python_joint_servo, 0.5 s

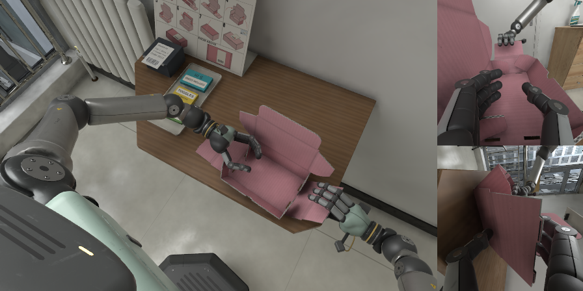R joints 57 46 -95 72 -7 63 46, 537 -105 75, -6 99 -10, -2 10 99, 60, tips 0 -40 145, 23 38 146, 0 38 146, -23 38 146. L joints 35 54 -62 90 -30 42 114, 506 107 80, 10 -98 -18, -98 -7 -18, 34, tips 0 30 145, 23 -22 147, 0 -22 147, -23 -23 147. Torso joints 743. Base. Camera 185 -116 913, 31 35 -88, 68 -73 -6
right.servo_j([0.995, 0.806, -1.656, 1.261, -0.123, 1.099, 0.807])
right.gripper.move(0.060)
right.move_thumb(0.000, -0.040, 0.145)
right.move_index(0.023, 0.038, 0.146)
right.move_middle(0.000, 0.038, 0.146)
right.move_ring(-0.023, 0.038, 0.146)
left.servo_j([0.606, 0.939, -1.078, 1.563, -0.516, 0.738, 1.985])
left.gripper.move(0.034)
left.move_thumb(0.000, 0.030, 0.145)
left.move_index(0.023, -0.022, 0.147)
left.move_middle(0.000, -0.022, 0.147)
left.move_ring(-0.023, -0.023, 0.147)
torso.move(0.743)
base.move(0.000, 0.000, 0.000)

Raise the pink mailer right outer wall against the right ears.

right.servo_j([0.995, 0.804, -1.656, 1.258, -0.124, 1.100, 0.808])
left.servo_j([0.623, 0.915, -1.097, 1.510, -0.526, 0.772, 1.950])
left.gripper.move(0.001)
left.move_thumb(0.000, 0.014, 0.140)
left.move_index(0.023, -0.015, 0.144)
left.move_middle(0.000, -0.015, 0.144)
left.move_ring(-0.023, -0.016, 0.145)
